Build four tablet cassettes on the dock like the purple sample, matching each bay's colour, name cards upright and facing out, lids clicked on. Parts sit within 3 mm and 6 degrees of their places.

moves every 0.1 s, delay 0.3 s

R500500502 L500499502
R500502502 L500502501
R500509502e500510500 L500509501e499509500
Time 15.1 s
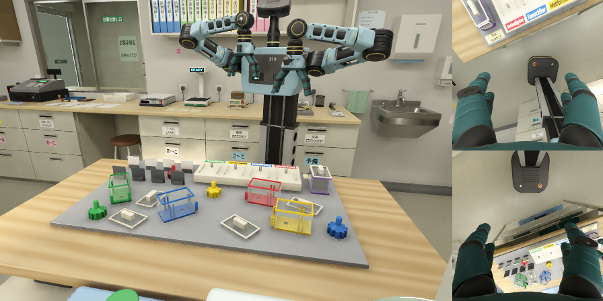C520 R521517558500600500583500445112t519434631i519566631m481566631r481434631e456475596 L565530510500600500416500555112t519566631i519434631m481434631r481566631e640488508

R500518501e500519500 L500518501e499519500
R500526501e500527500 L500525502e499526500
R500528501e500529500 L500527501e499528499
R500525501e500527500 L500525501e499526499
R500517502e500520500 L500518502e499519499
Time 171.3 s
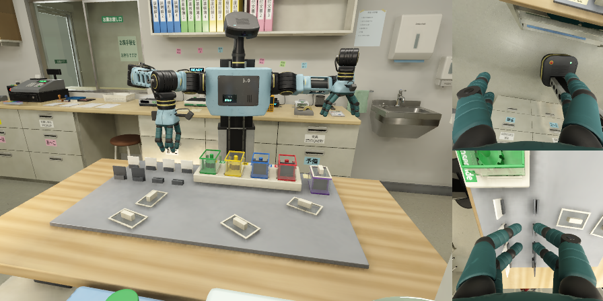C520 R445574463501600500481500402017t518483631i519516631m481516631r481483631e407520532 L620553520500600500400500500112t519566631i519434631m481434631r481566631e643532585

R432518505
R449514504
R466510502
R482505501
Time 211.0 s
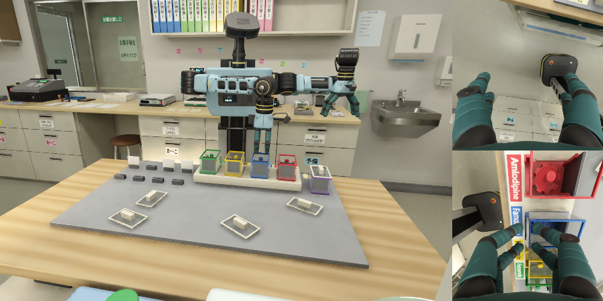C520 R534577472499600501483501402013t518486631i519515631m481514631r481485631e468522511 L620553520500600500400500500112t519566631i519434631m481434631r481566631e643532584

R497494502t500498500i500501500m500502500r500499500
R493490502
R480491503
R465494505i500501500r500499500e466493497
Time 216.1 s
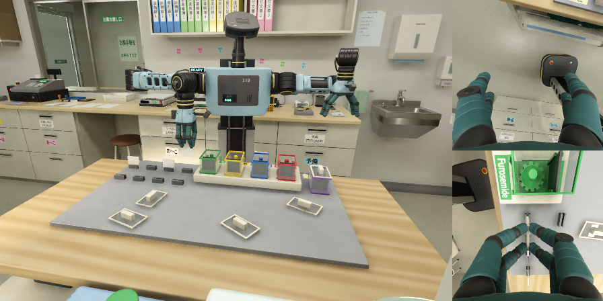C520 R466572479500600499481499402000t518494631i519508631m481508631r481493631e408521530 L620553520500600500400500500112t519566631i519434631m481434631r481566631e643532585

R582498499e562491471
R574501500498500499500
R556506500
R537512500
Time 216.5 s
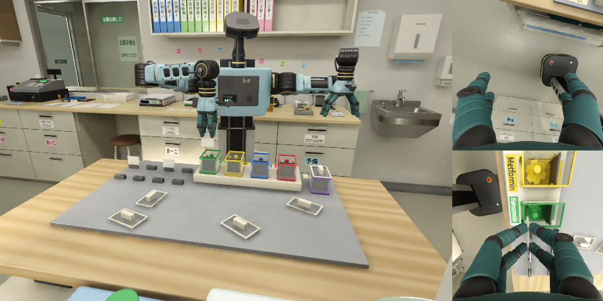C520 R488564478499600499482499402000t518494631i519508631m481508631r481493631e424516519 L620553520500600500400500500112t519566631i519434631m481434631r481566631e643532585

R518517500
R506518501
R501513501
R499507501499500500500
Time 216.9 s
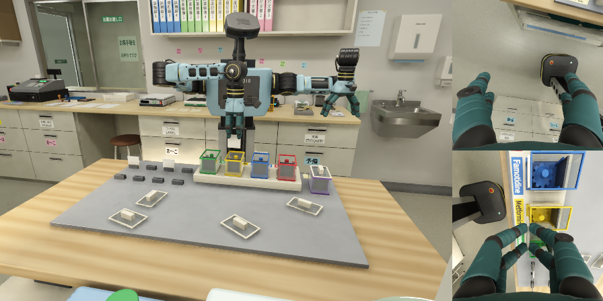C520 R510566478499600498482498402000t518494631i519508631m481508631r481493631e441515513 L621553520500600500400500500112t519566631i519434631m481434631r481566631e643532585

hold
hold
hold
hold
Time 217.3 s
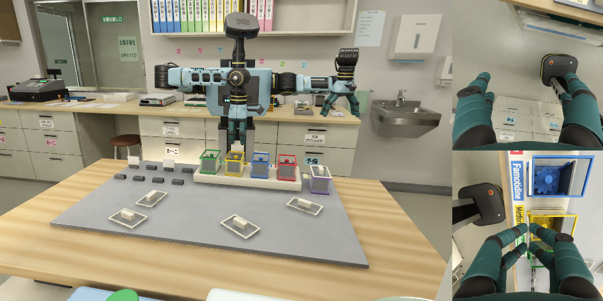C520 R512571478500600497482497402000t518494631i519508631m481508631r481493631e443518512 L620553520500600500400500500112t519566631i519434631m481434631r481566631e643532585

hold
hold
R498499501
hold
hold
Rt500510495
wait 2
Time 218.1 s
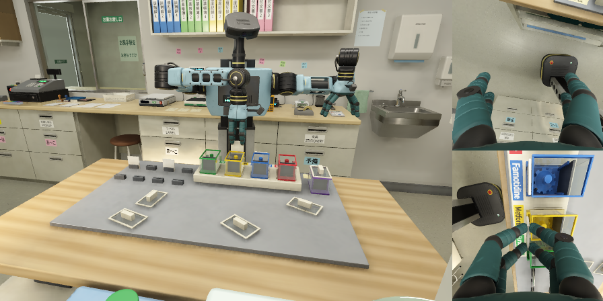C520 R512571477499600497482497402000t518494631i519508631m481508631r481493631e443518512 L620553520500600500400500500112t519566631i519434631m481434631r481566631e643532585

R499500500
R498502499
R498503497
R498504497
R499505498
R499506500
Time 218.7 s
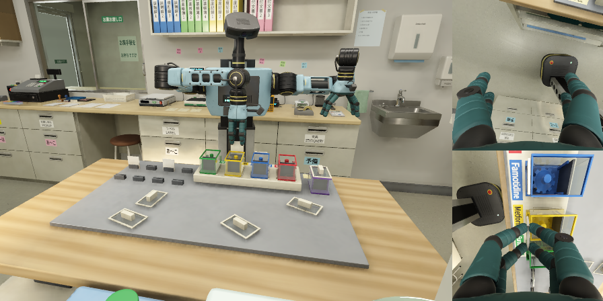C520 R512571477499600497482497402000t518494631i519508631m481508631r481493631e443518512 L620553520500600500400500500112t519566631i519434631m481434631r481566631e643532585

R499507501
R499507502
R499507502
R499506501
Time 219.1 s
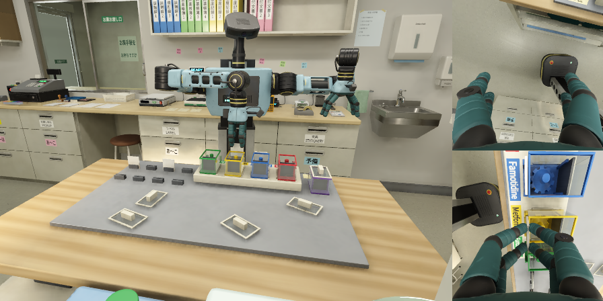C520 R512573476499600497482497402000t518494631i519508631m481508631r481493631e443519512 L620553520500600500400500500112t519566631i519434631m481434631r481566631e643532585

R499506501t500510496m500485493
R499505501t500505498i500492496m500493497r500507497
R499503502t500499500i500501500m500501500r500499500
Rt500498500i500503500m500502500r500498500
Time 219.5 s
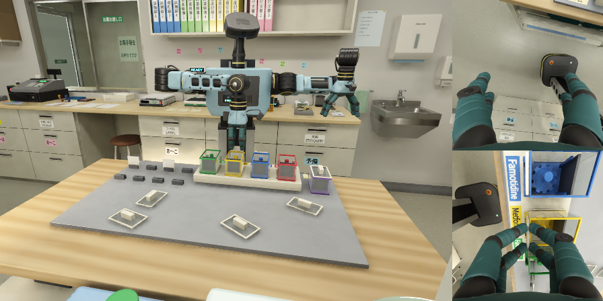C520 R512576476499600497482497402000t518494631i519508631m481508631r481493631e443520512 L620553520500600500400500500112t519566631i519434631m481434631r481566631e643532585

Rt500496500i500504500m500504500r500496500
Rt500493500i500506500m500506500r500494500
Ri500504500
Rt500496500i500502500m500503500
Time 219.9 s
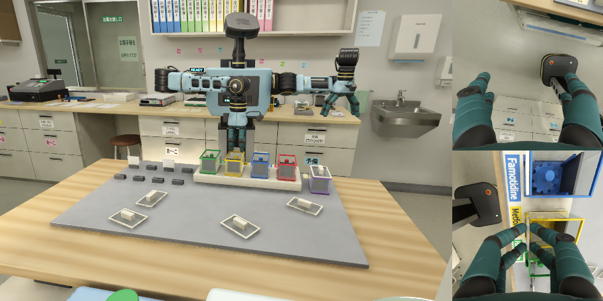C520 R512577476499600497482497402003t518492631i519511632m481510631r481491631e443521512 L620553520500600500400500500112t519566631i519434631m481434631r481566631e643532585

hold
hold
hold
hold
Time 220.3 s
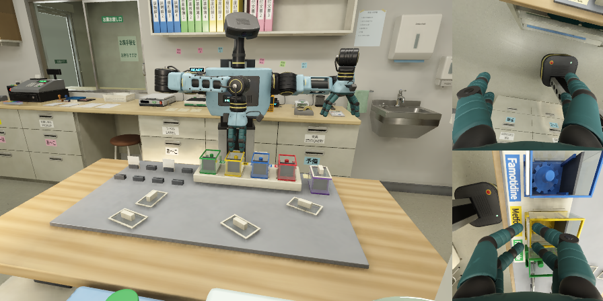C520 R512577476499600497482497402013t518485631i519515632m481515631r481486631e443521512 L620553520500600500400500500112t519566631i519434631m481434631r481566631e643532585

hold
hold
hold
hold
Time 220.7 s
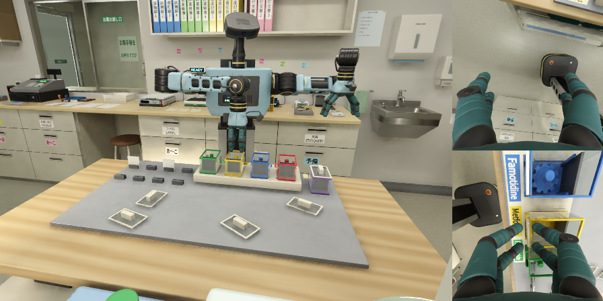C520 R512577476499600497482497402013t518485631i519515632m481515631r481485631e443521512 L620553520500600500400500500112t519566631i519434631m481434631r481566631e643532585

hold
R495495501t500499500i500501500m500501500r500498500
R490490502
R477489503501500499500e480493506
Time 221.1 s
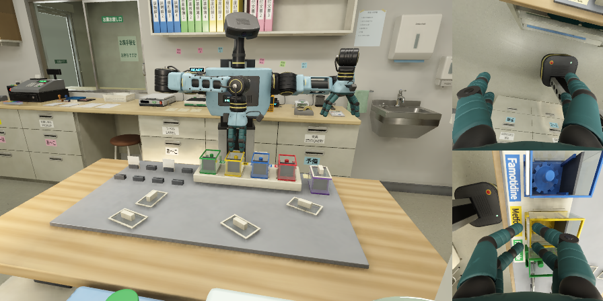C520 R512577476499600497482497402013t518485631i519515632m481515631r481485631e443521512 L620553520500600500400500500112t519566631i519434631m481434631r481566631e643532585

R463491505
R445495506501500500500
R431498507
R421499508
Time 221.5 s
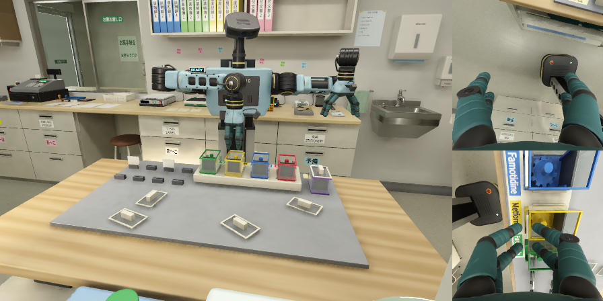C520 R507574477500600497482497402015t518484631i519515632m481516631r481484631e440520512 L620553520500600500400500500112t519566631i519434631m481434631r481566631e643532585

R417500509502500500500e442503537
R416504509
R417509509
R424520508
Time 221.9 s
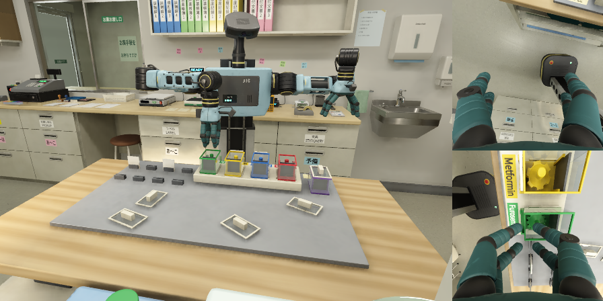C520 R484574479500600497482497402015t518484631i519516632m481516631r481484631e422520520 L620553520500600500400500500112t519566631i519434631m481434631r481566631e643532585

R434529507501500501500
R452530506
R468524504
R483514503501501501500
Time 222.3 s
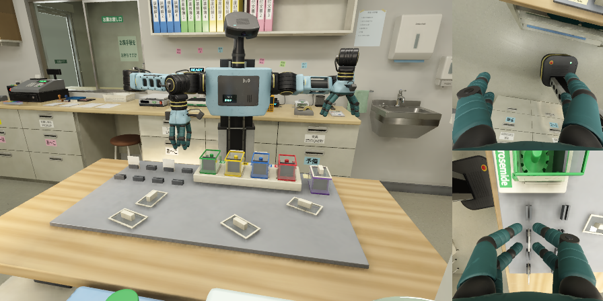C520 R457578481501600499482499402015t518484631i519516632m481516631r481484631e403523535 L620553520500600500400500500112t519566631i519434631m481434631r481566631e643532585

hold
hold
hold
hold
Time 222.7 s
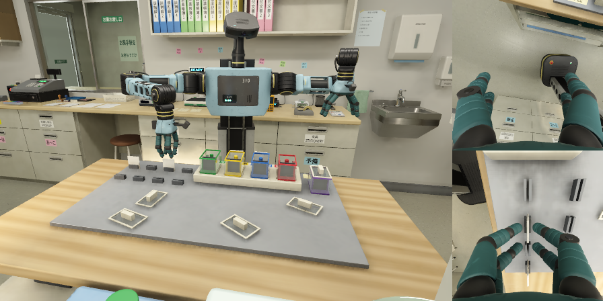C520 R446586483500600500482500402015t518484631i519516632m481516631r481484631e398527543 L620553520500600500400500500112t519566631i519434631m481434631r481566631e643532585

hold
hold
R500500500
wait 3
R500502501
R500506501
R500510501
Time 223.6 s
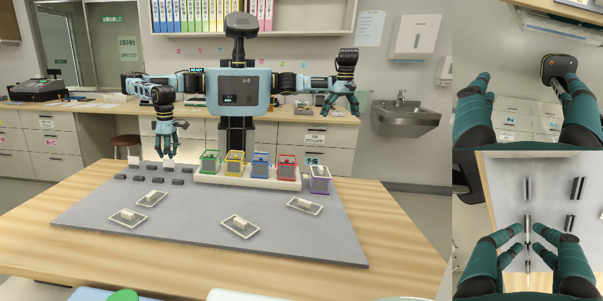C520 R446586482500600500481500402015t518484631i519516632m481516631r481484631e398527542 L620553520500600500400500500112t519566631i519434631m481434631r481566631e643532585

R500512501t500506500i500494500m500495500r500505500
R500512501
R500509501t500506500i500494500m500495500r500505500
R499505501t500506500i500494500m500495500r500505500
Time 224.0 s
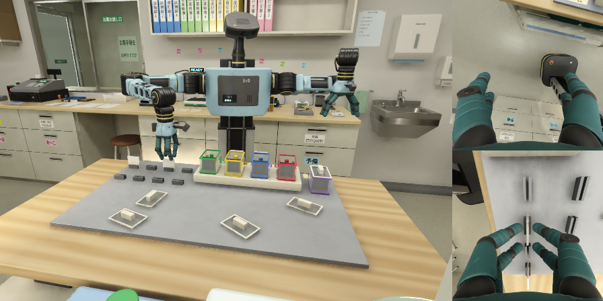C520 R446588482500600500481500402015t518484631i519516632m481516631r481484631e398527542 L620553520500600500400500500112t519566631i519434631m481434631r481566631e643532585

Rt500506500i500494500m500495500r500505500
Rt500501500i500498500m500495500r500505500
Rt500500499i500499499m500499500r500505500
Rt500505498i500493497m500495498r500504498
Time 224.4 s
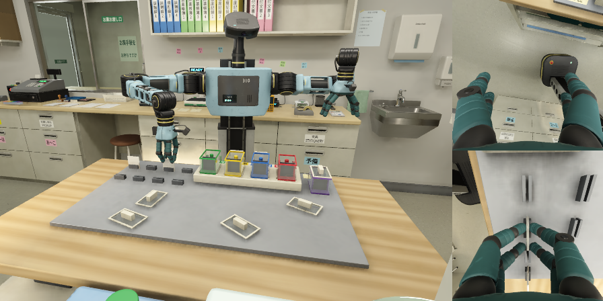C520 R446591482500600500481500402001t518492632i519509632m481510631r481489631e398528542 L620553520500600500400500500112t519566631i519434631m481434631r481566631e643532585

Rt500510496i500487494m500489495r500509495
Rt500513494i500481491m500483491r500515492
R500500501t500513494i500481490m500483491r500515492
hold
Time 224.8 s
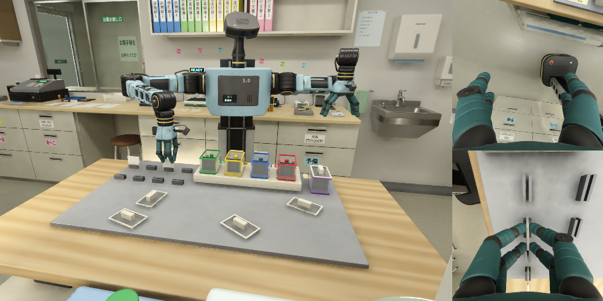C520 R446591482500600500481500402000t518492632i519509632m481509632r481492632e398528542 L620553520500600500400500500112t519566631i519434631m481434631r481566631e643532585

R500496501
R500490501i500482491
R503477501e502490498
R510463501
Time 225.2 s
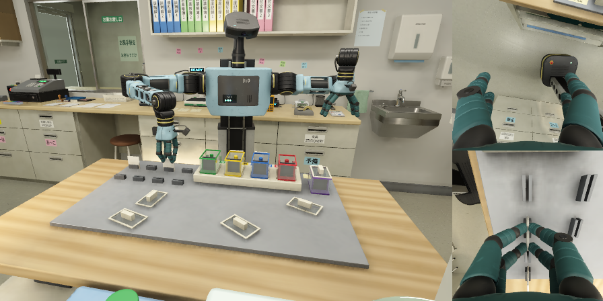C520 R446591483500600500481500402000t518493631i519508632m481507631r481493631e398528542 L620553520500600500400500500112t519566631i519434631m481434631r481566631e643532585

R523452501499499500500
R541446501
R559451500
R573463499500499500500e539480459
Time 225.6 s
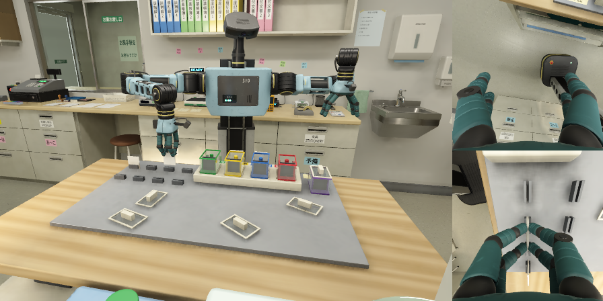C520 R448583482500600500481500402000t518493631i519508632m481507631r481493631e398526542 L620553520500600500400500500112t519566631i519434631m481434631r481566631e643532585

R578477500499499500500e546482458
R574488500e547485463
R560498501
R542506501
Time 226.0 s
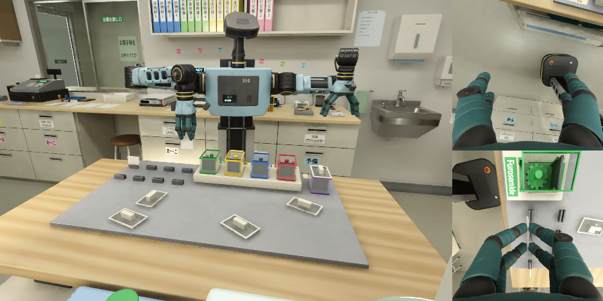C520 R468567482500600499483499402000t518493631i519508632m481507631r481493631e407520532 L620553520500600500400500500112t519566631i519434631m481434631r481566631e643532585

R524512501
R510517501
R502515500
R499509501
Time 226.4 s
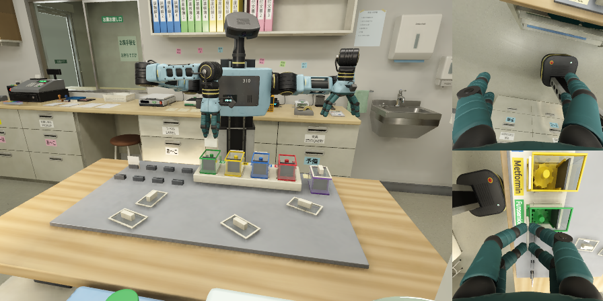C520 R489567482499600498483498402000t518493631i519508632m481507631r481493631e422516520 L620553520500600500400500500112t519566631i519434631m481434631r481566631e643532585

R499503501
hold
hold
R499500501
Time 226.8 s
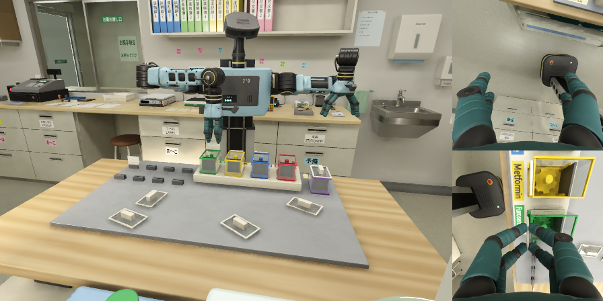C520 R490571482500600498483498402000t518493631i519508632m481507631r481493631e423518520 L620553520500600500400500500112t519566631i519434631m481434631r481566631e643532585

R498501499
R498503497
R498504496
R498505497
R499505499
R499506500
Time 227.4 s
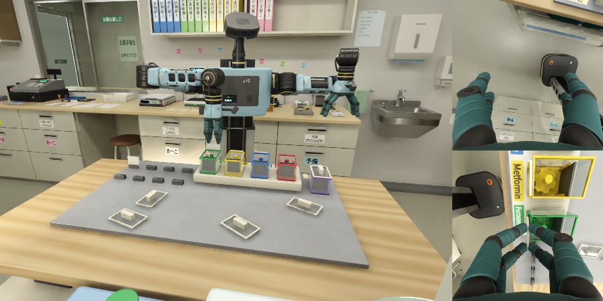C520 R490571481500600498483498402000t518493631i519508632m481507631r481493631e423518519 L620553520500600500400500500112t519566631i519434631m481434631r481566631e643532585

R499506501
R499507501
R499507502
R499507502
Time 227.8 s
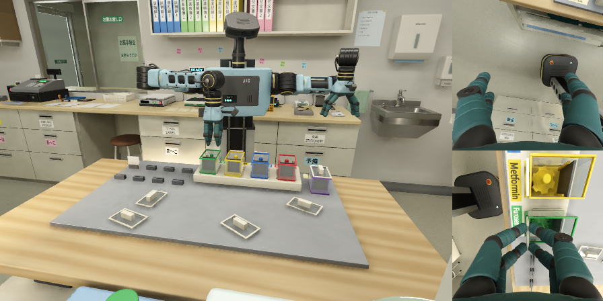C520 R490573480500600498483498402000t518493631i519508632m481507631r481493631e423519519 L620553520500600500400500500112t519566631i519434631m481434631r481566631e643532585

R499506502500499500500t500510496i500484493m500486494r500513494
R499505501t500504498i500493497m500494497r500505497
Rt500499500i500501500m500501500r500499500
Rt500497500i500503500m500503500r500497500
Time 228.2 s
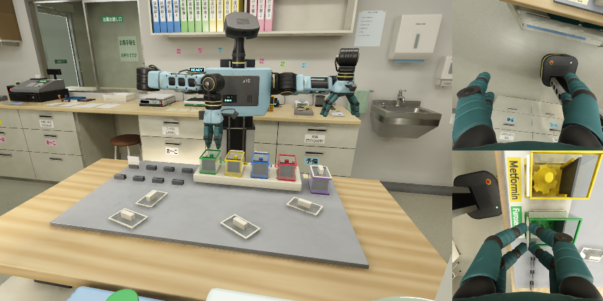C520 R490576480500600498483498401000t518493631i519508632m481507631r481493631e423520519 L620553520500600500400500500112t519566631i519434631m481434631r481566631e643532585

Rt500496500i500505500m500505500r500496500
Rt500493500i500506499m500507500r500493500
Rt500495500i500504499m500504500r500496500
hold
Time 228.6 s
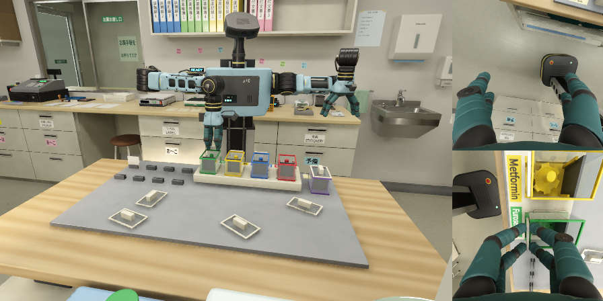C520 R490577480500600498484498401002t518491632i519510632m481509631r481491631e423521519 L620553520500600500400500500112t519566631i519434631m481434631r481566631e643532585

hold
hold
hold
hold
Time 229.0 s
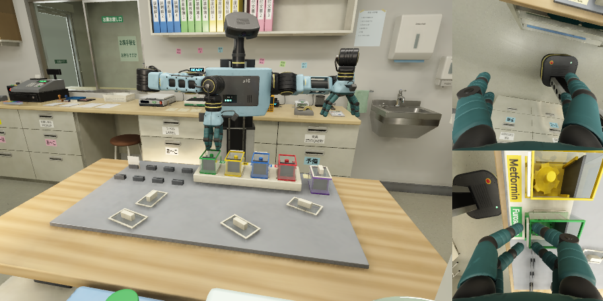C520 R490577480500600498484498401013t518486631i519515631m481514631r481486631e423521519 L620553520500600500400500500112t519566631i519434631m481434631r481566631e643532585

hold
R498500502
hold
hold
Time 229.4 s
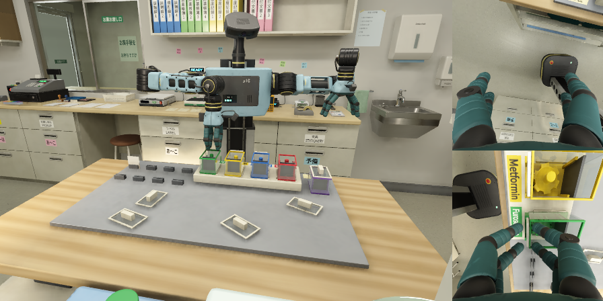C520 R490577480500600498484498401013t518485631i519515631m481514631r481486631e423521519 L620553520500600500400500500112t519566631i519434631m481434631r481566631e643532585

hold
hold
hold
hold
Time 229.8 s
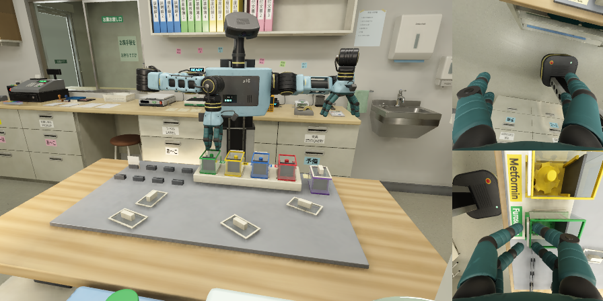C520 R490577480500600498484498401013t518485631i519515631m481514631r481486631e423521519 L620553520500600500400500500112t519566631i519434631m481434631r481566631e643532585

hold
hold
R499494501t500498500i500501500m500502500r500498500
R497490501
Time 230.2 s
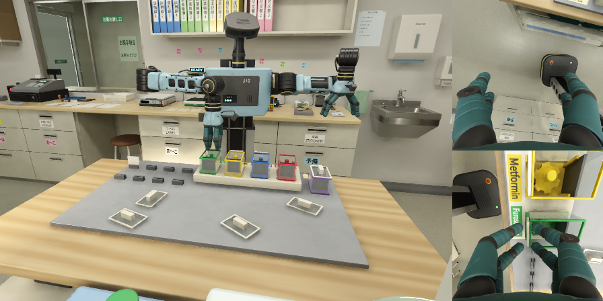C520 R490577480500600498484498401013t518485631i519515631m481514631r481486631e423521519 L620553520500600500400500500112t519566631i519434631m481434631r481566631e643532585

R488491502
R475495504i500501500
R456498506500501500500e468500522
R438499508e459500532
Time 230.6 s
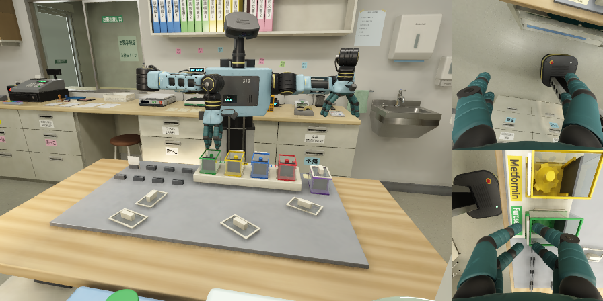C520 R489575480500600498484498401015t518484632i519515631m481516631r481484631e423520519 L620553520500600500400500500112t519566631i519434631m481434631r481566631e643532585

R424501509
R415502511
R411507511501500501500
R410511511502501501500
